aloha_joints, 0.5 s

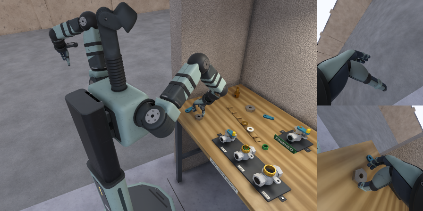R joints 122 -7 -11 93 -50 -14 -61, 497 -78 41, 1 -2 -100, 13 99 -2, 52, tips 12 7 104, 20 72 105, 5 72 105, -9 34 55. L joints 167 10 -115 111 -43 -23 -7, 74 630 318, 0 2 -100, -31 -95 -2, 81, tips 13 10 103, 18 -89 104, 3 -89 105, -11 -90 102. Torso joints 719. Base. Camera -306 -670 810, 52 62 -58, 73 -68 -7
[2.918, 0.177, -2.006, 1.941, -0.744, -0.397, -0.125, 1.00, 0.013, 0.010, 0.103, 0.018, -0.089, 0.104, 0.003, -0.089, 0.105, -0.011, -0.090, 0.102, 2.133, -0.126, -0.184, 1.618, -0.880, -0.251, -1.067, 0.65, 0.012, 0.007, 0.104, 0.020, 0.072, 0.105, 0.005, 0.072, 0.105, -0.009, 0.034, 0.055, 0.719, 0.000, 0.000, 0.000]

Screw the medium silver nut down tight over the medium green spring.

[2.918, 0.178, -2.006, 1.940, -0.744, -0.396, -0.126, 1.00, 0.013, 0.010, 0.103, 0.018, -0.089, 0.104, 0.003, -0.089, 0.105, -0.011, -0.090, 0.102, 2.070, -0.125, -0.186, 1.600, -0.873, -0.220, -1.107, 0.62, 0.012, 0.010, 0.104, 0.020, 0.070, 0.105, 0.005, 0.070, 0.105, -0.009, 0.034, 0.055, 0.719, 0.000, 0.000, 0.000]
